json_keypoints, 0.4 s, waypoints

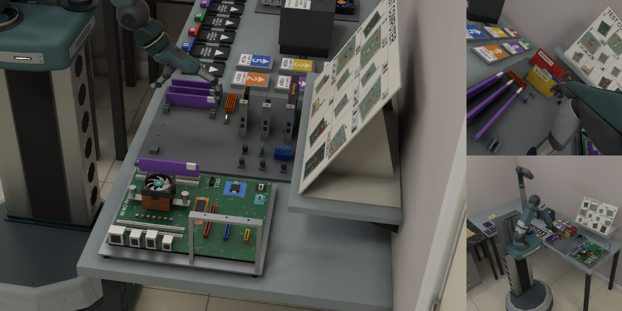R 63 462 84, 0 0 -100, 4 100 0, 96, tips 15 -33 109, 21 127 109, 4 127 111. Base. Camera 1536 801 1040, -79 -12 -60, -16 99 2
{"arm": {"points": [62.3, 461.6, 203.7, 60.5, 403.8, 83.6, 64.7, 519.7, 83.8], "thumb": [14.8, -33.4, 109.0], "index": [21.4, 126.5, 109.3], "middle": [4.1, 127.4, 110.7]}, "base": [0.0, 0.0, 0.000]}

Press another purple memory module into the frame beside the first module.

{"arm": {"points": [62.5, 461.6, 203.5, 60.6, 403.8, 83.4, 64.8, 519.7, 83.6], "thumb": [14.8, -33.8, 108.0], "index": [21.4, 126.6, 109.3], "middle": [4.2, 127.4, 110.6]}, "base": [-66.2, 0.1, -0.001]}
